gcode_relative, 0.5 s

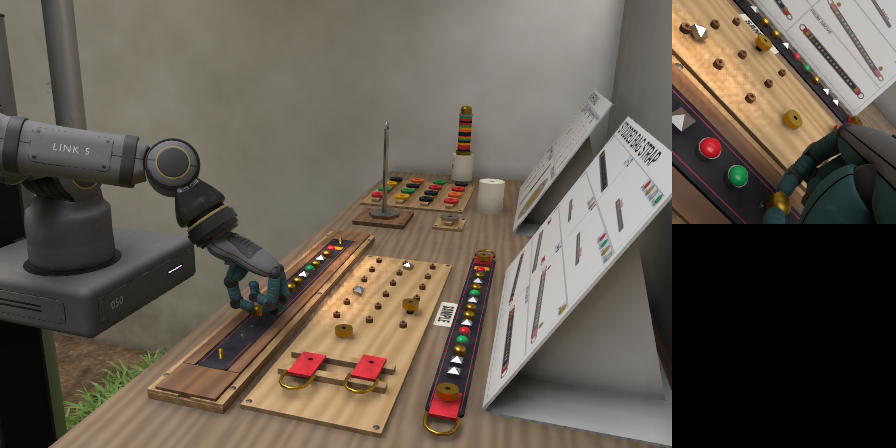R 452 -104 805, 0 0 -100, 100 1 0, 5, tips 14 25 91, 16 48 92, 5 37 55. Base. Camera 778 -741 1140, -32 91 -28, 94 33 1

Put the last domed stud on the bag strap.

G91 G1 X0.1 Y4.5 Z-8.3 A0.0 B0.0 C0.0 S0.0
